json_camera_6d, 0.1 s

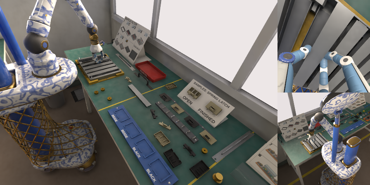R -321 -248 1230, 0 76 65, 55 55 -63, 22, tips 0 -40 151, 7 5 147, -8 5 147. Base. Camera 677, 6 -75 -66
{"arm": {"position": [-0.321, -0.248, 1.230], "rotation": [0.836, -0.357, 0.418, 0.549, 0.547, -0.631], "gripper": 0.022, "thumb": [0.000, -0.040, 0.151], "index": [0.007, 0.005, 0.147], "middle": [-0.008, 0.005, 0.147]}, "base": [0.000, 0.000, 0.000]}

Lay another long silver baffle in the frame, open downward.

{"arm": {"position": [-0.322, -0.247, 1.229], "rotation": [0.834, -0.357, 0.421, 0.552, 0.546, -0.631], "gripper": 0.008, "thumb": [0.000, -0.025, 0.148], "index": [0.005, -0.004, 0.144], "middle": [-0.006, -0.005, 0.144]}, "base": [0.000, 0.000, 0.000]}
